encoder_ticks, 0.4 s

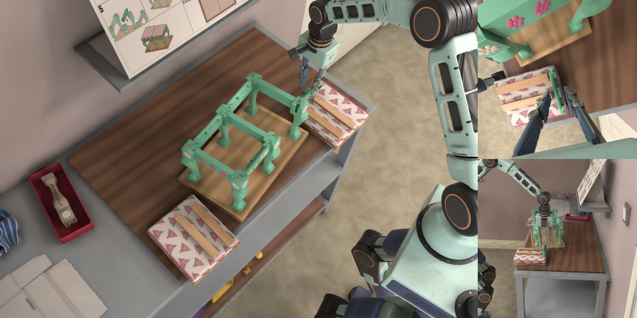R joints 36 47 11 84 -10 50 -101, 534 -275 890, 1 0 -100, 98 -18 0, 34. Torso joints 369. Base. Camera 204 609 1966, 28 -44 -85, -82 -57 2
2460,2579,2177,3001,1932,2621,895,34,369,0,0,2048

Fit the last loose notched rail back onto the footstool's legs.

2458,2589,2173,3003,1931,2609,903,34,368,0,0,2048
